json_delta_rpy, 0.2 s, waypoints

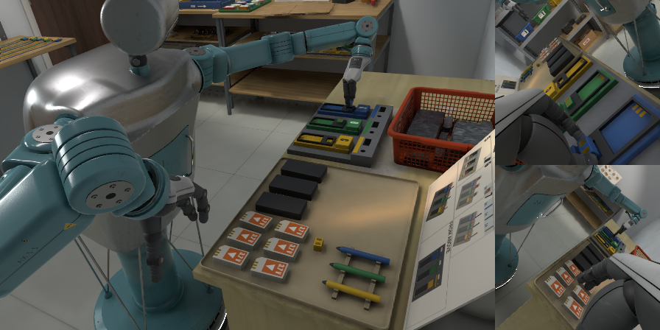R 449 -311 951, 0 -1 -100, -11 99 0, 96, tips 15 -12 123, 21 106 124, 4 106 125. L 511 536 810, 1 0 -100, 2 100 0, 10, tips 16 -29 124, 16 -63 125, 7 -45 62. Base. Camera 734 -608 1317, -40 74 -54, 90 42 -9

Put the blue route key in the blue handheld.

{"right": {"position": {"x": 0.1, "y": 0.1, "z": 0.0}, "thumb": {"thumb_x": -0.1, "thumb_y": 0.1, "thumb_z": 0.0}, "index": {"index_x": 0.0, "index_y": -0.1, "index_z": 0.0}}, "left": {"position": {"x": 0.5, "y": -0.8, "z": -2.0}, "rotation": {"roll": 0.1, "pitch": 0.0, "yaw": 0.0}, "grip": 0.00, "thumb": {"thumb_x": 1.3, "thumb_y": -12.1, "thumb_z": -3.1}, "index": {"index_x": 1.7, "index_y": 12.6, "index_z": -3.8}, "middle": {"middle_x": 0.0, "middle_y": 0.0, "middle_z": -0.1}}, "base": {"forward": 0.1, "left": -0.2, "turn_left": 0.0}}
